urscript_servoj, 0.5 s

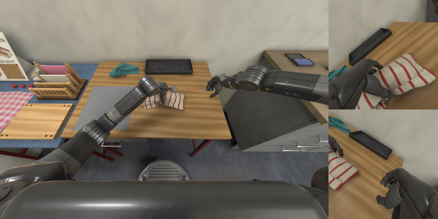R joints 107 63 -121 111 -118 37 -118, 496 -255 898, -2 21 -98, 100 9 0, 33, tips 15 23 124, 21 71 126, 4 71 126, -13 71 121, -28 72 109. L joints 44 14 -49 97 21 -78 43, 519 -1 833, 0 -13 -99, -98 22 -3, 46, tips 16 -5 127, 21 -86 126, 4 -45 125, -12 -63 122, -29 -106 101. Torso joints 281. Base. Head 0 54. Camera 89 -2 1358, 54 0 -84, 0 -100 0
servoj([1.8660, 1.1080, -2.1198, 1.9401, -2.0508, 0.6530, -2.0671]) # right
rq_move(168) # right
set_thumb([0.015, 0.023, 0.124]) # right
set_index([0.021, 0.071, 0.126]) # right
set_middle([0.004, 0.071, 0.126]) # right
set_ring([-0.013, 0.071, 0.121]) # right
set_little([-0.028, 0.072, 0.109]) # right
servoj([0.7618, 0.2514, -0.8626, 1.6904, 0.3710, -1.3574, 0.7461]) # left
rq_move(133) # left
set_thumb([0.016, -0.005, 0.127]) # left
set_index([0.021, -0.086, 0.126]) # left
set_middle([0.004, -0.045, 0.125]) # left
set_ring([-0.012, -0.063, 0.122]) # left
set_little([-0.029, -0.106, 0.101]) # left
set_torso([0.281])
set_base([0.000, 0.000, 0.0000])
set_head([-0.0002, 0.9487])

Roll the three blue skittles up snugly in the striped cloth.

servoj([1.8660, 1.1069, -2.1197, 1.9392, -2.0500, 0.6532, -2.0673]) # right
set_thumb([0.015, 0.022, 0.124]) # right
set_little([-0.028, 0.073, 0.109]) # right
servoj([0.7692, 0.2379, -0.8960, 1.6686, 0.3324, -1.3831, 0.7422]) # left
rq_move(171) # left
set_thumb([0.015, -0.007, 0.127]) # left
set_middle([0.004, -0.042, 0.124]) # left
set_little([-0.028, -0.106, 0.101]) # left
set_base([0.000, 0.000, 0.0002])
